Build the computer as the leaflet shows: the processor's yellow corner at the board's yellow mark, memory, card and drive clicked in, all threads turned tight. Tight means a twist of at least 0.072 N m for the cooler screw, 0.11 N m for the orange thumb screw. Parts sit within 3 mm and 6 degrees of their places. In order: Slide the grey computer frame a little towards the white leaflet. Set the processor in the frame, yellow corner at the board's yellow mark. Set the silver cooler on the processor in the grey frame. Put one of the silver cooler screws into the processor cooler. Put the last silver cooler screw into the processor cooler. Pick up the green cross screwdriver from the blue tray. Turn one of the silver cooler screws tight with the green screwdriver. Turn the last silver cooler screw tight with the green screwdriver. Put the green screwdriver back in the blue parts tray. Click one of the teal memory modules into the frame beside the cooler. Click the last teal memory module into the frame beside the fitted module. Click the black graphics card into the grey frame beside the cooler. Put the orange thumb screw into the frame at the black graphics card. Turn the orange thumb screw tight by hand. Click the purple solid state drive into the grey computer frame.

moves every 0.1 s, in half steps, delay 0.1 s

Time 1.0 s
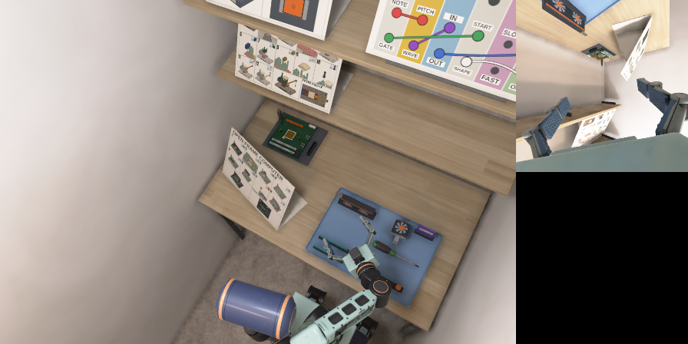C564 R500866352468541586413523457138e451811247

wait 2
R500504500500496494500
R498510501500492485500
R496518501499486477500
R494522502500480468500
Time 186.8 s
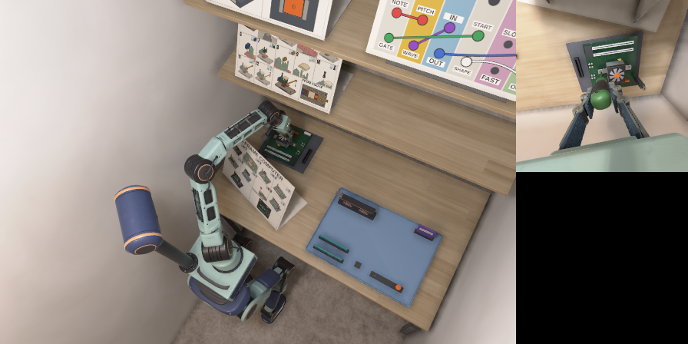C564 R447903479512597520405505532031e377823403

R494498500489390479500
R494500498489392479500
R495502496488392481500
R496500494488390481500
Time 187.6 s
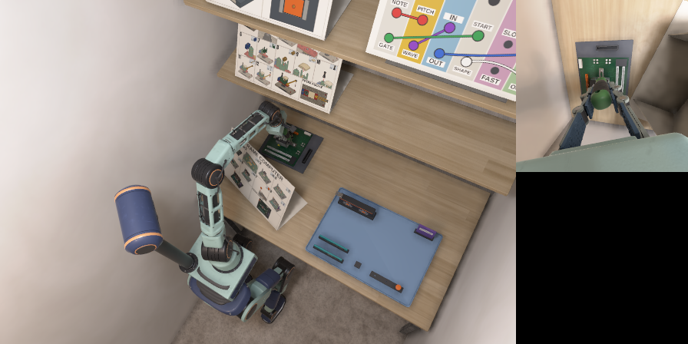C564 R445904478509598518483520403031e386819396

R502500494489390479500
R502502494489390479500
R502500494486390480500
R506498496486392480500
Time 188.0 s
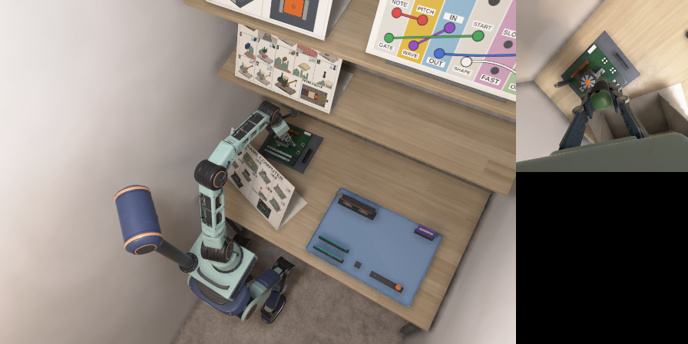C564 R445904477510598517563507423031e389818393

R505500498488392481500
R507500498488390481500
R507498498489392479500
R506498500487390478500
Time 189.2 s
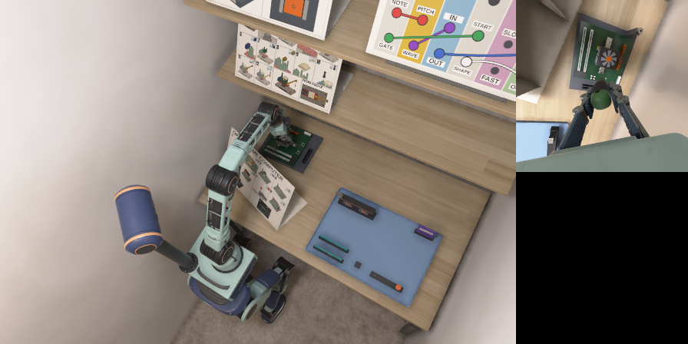C564 R448903478514597518490483598031e400817387

R496500505488392481500
R494500504489400483500
R497500503493436489500
R499500502
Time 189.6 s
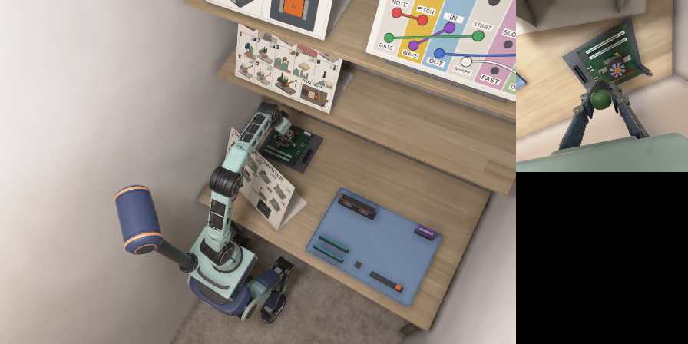C564 R447903479513597520420498560031e403817386

R500498500
R500498500500500500500
hold
hold
R500502500
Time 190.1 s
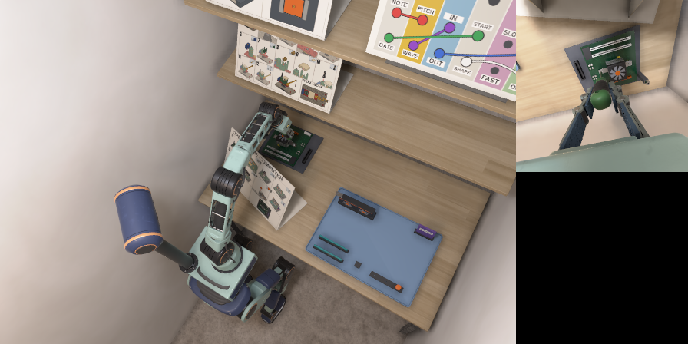C564 R447903479512597520415500552031e404818385

R502504501
R502506501
R502506501
R502506501
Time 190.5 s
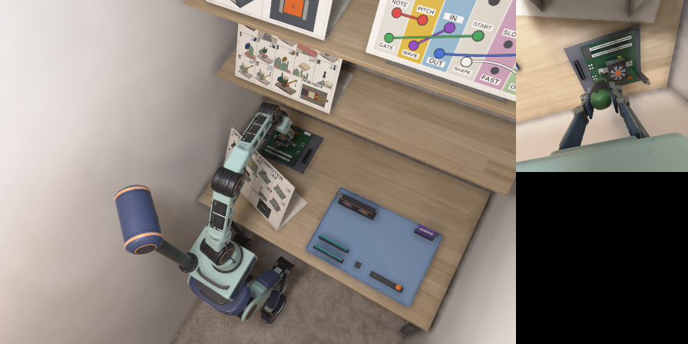C564 R448904479512597520415500552031e404818386

R502508501
R500508500
R500508500
R501508503498500499500
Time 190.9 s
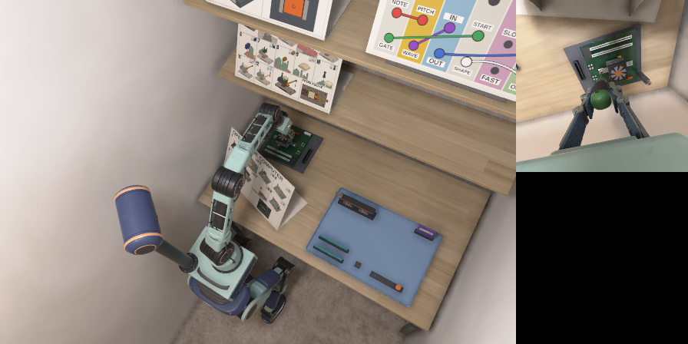C564 R448905479513597521415500552031e404818386

hold
hold
hold
R503508497505546508500
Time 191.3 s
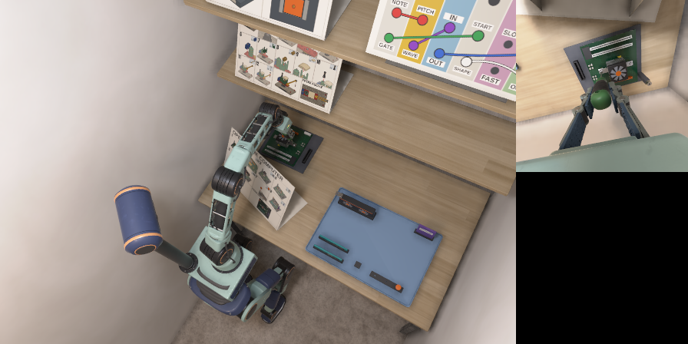C564 R448905480513597520415500552031e404818386

R504508495511592517500
R502508494512610519500
R500508494512610519500
R500508494512610519500
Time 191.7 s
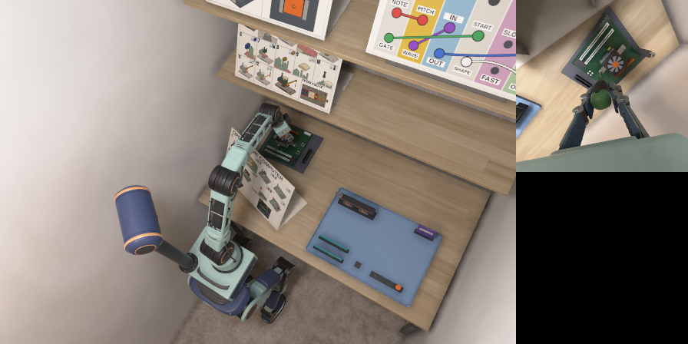C564 R448906478514597519465487593031e402818387

R500508496513610522500
R497508497513612522500
R497508497513612522500
R494508498513610522500
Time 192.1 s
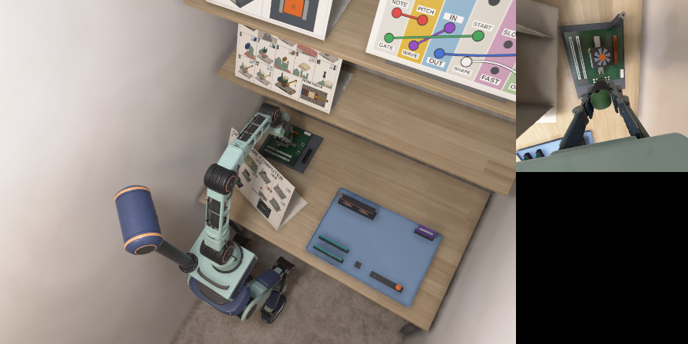C564 R448906477514598517548478585031e398817389

R494508498513610522500e479504516
R494508500511610521500
R493508502511610521500
R493508502513612522500
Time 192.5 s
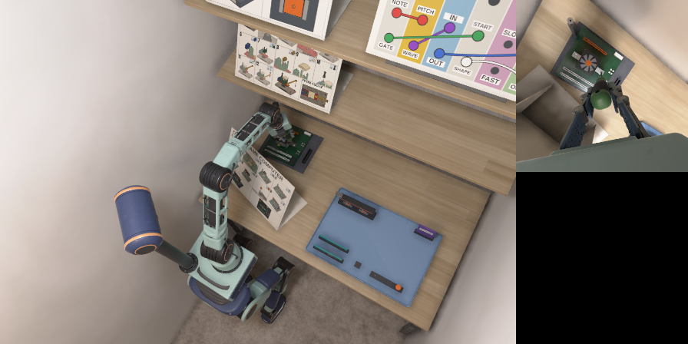C564 R447906476512598516597485519031e394818391

R493508502513610522500
R494506504513608522500
R493506506513608522500
R495506507513610522500
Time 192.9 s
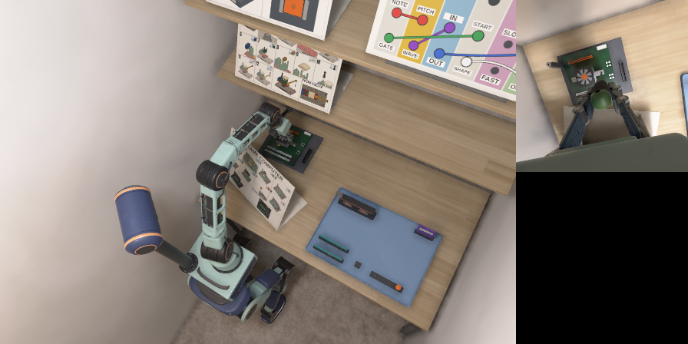C564 R446906477511598517580502440031e391818393

R495506509513612522500
R496506509513610522500
R499506508515610523500
R499506508515612523500e479506516
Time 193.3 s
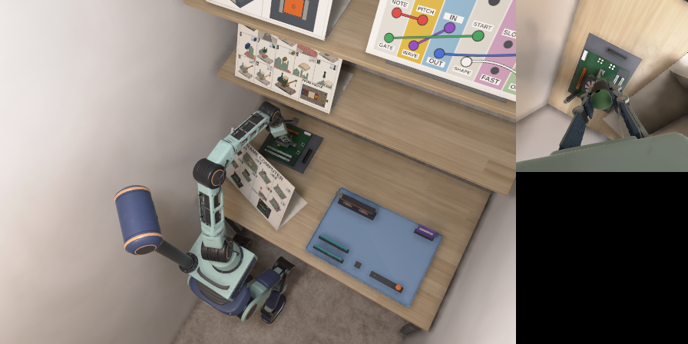C564 R445906478510598518508517402031e387819396

R501506509515612523500e476508519
R502506507513612522500
R504506506513610522500
R504506506513610522500
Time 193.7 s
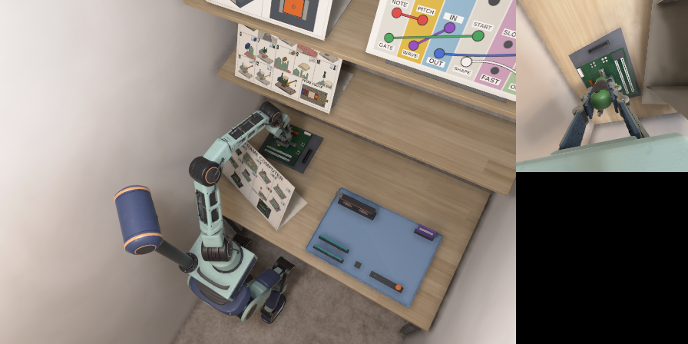C564 R446906479510597520429521433031e383821399

R505506504511608521500
R503506503513612522500
R504506501513612522500
R503508499513610522500
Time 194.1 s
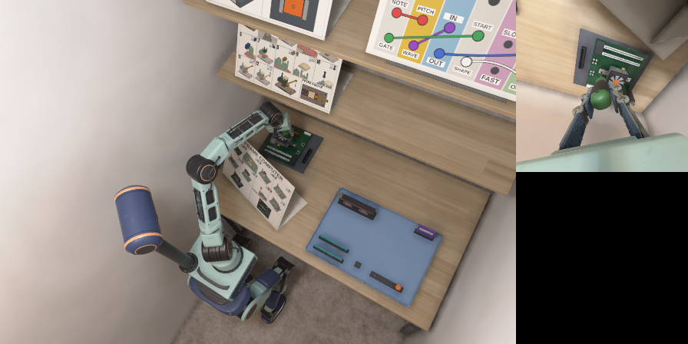C564 R447906479512597521401511510031e378823402

R502508501511602521500
R499508502507566515500
hold
hold
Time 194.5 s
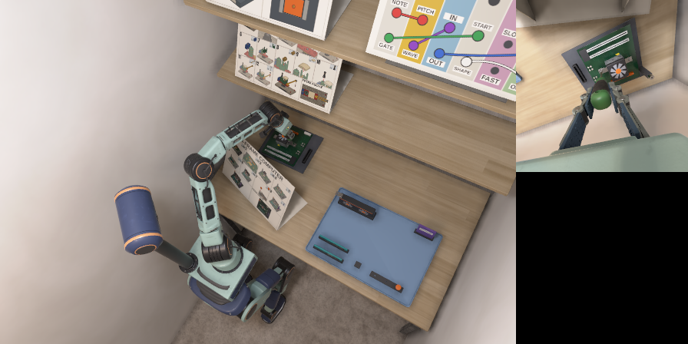C564 R448906479514597519423498564031e375825406

hold
hold
R496496500
R494486498500492500500
R494484500497452492500e506490489
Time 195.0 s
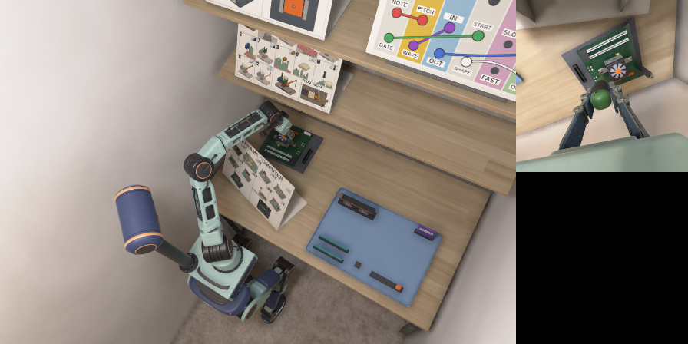C564 R448905479514597519423498564031e374825406

R496492500491410484500
R495498502488392481500
R494500500487388478500
R494500500489388479500
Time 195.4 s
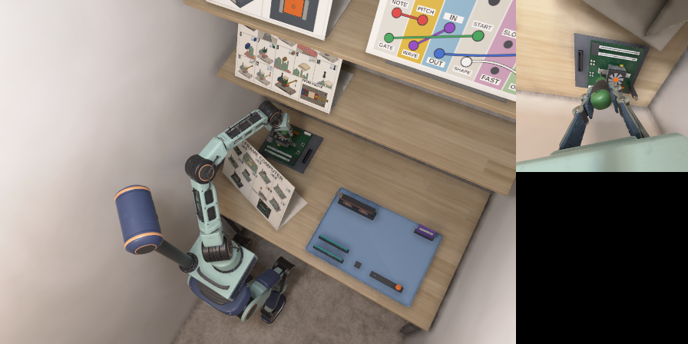C564 R446904479512597520401511503031e377823402

R494500498487386478500
R495500496486390480500
R493502495488390481500
R496500494488388481500
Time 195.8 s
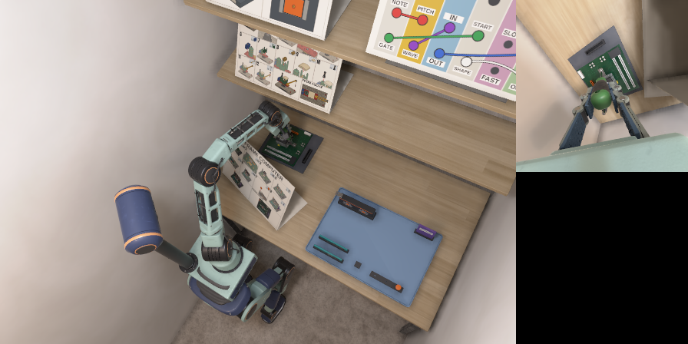C564 R445904479510598520436521426031e382820399

R497500492487386478500
R498502493487386478500
R501500492487388478500
R503500493486390480500
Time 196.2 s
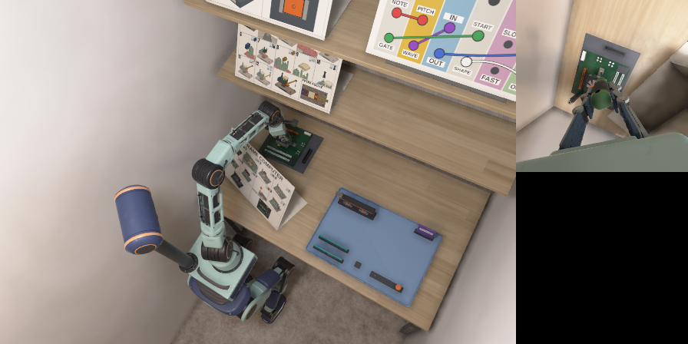C564 R444904477509598518519516403031e386818395

R503500493486388480500
R504500495488388481500
R506500496489386479500
R508500497487388478500e508498495
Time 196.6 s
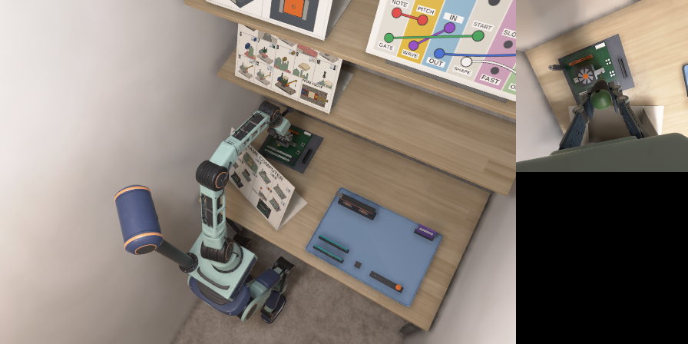C564 R445904476509598516587500451031e390818393

R508500497487388478500
R506498500487386478500
R508498501487390478500
R506498502487388478500
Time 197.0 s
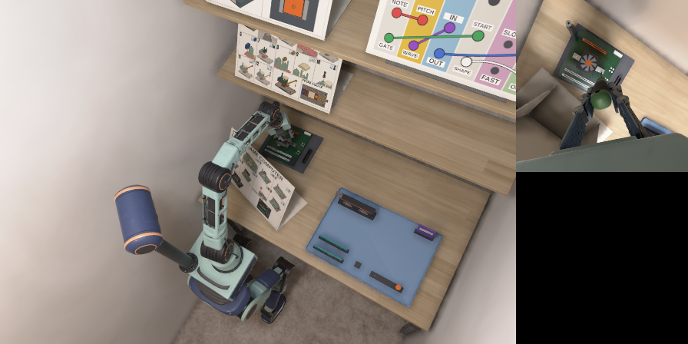C564 R447904476512598516593483533031e393817391

R505498504488394481500
R504498501492436488500
R502500501497478497500
R499500502500496500500
